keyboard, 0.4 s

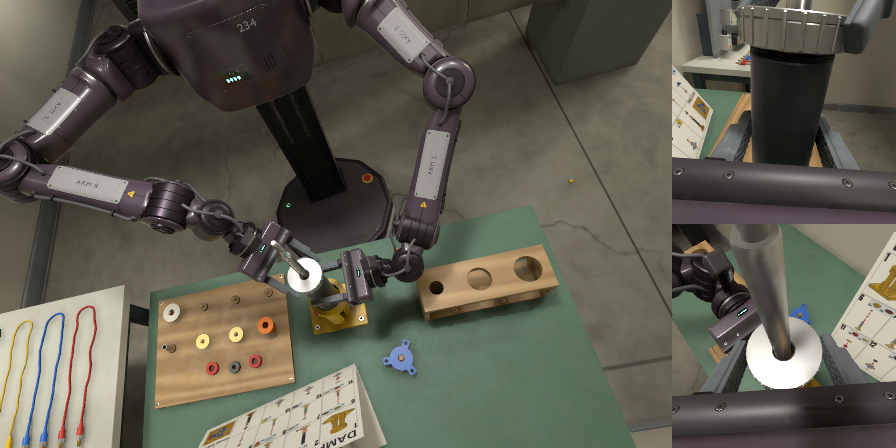R -220 725 221, 66 67 -34, -46 0 -89, 72. L -220 815 220, -98 10 -16, -16 1 99, 60. Base. Camera 1745, -19 89 40, 98 21 0

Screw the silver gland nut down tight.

R> f1 w1 e33 x12 L> d1 x10
